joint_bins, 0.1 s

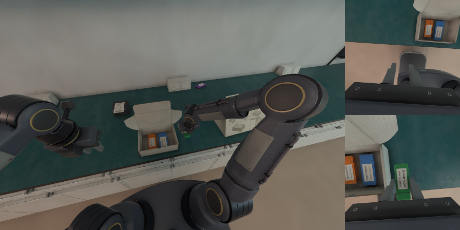R joints -2 22 9 121 -47 36 46, 422 -177 142, 24 0 -97, 0 -100 0, 33. L joints -25 -19 0 115 -22 84 26, 278 217 360, 17 -1 -99, 0 -100 0, 30. Torso joints 579. Base. Camera 48 -17 741, 65 -13 -75, -20 -98 0

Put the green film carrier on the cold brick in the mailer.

113 135 125 128 117 125 151 1 128 128 128 128 128 128 128 70 128 128 128 128
